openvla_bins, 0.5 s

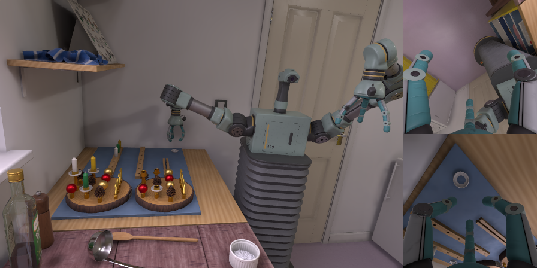R -168 28 1540, -8 96 27, 43 27 -86, 56, tips 0 -36 147, 31 18 147, -31 18 147. L 572 -41 880, -8 96 27, -100 -8 -1, 142, tips 0 82 147, 71 -41 147, -71 -41 147. Base. Camera 568, 8 -96 -27

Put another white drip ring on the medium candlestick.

127 153 155 128 129 129 100 128 128 128 128 128 128 128 128 128 128 128 128 128 128 128 255 128 128 128 128 128 128 128 128 128 128 128 128
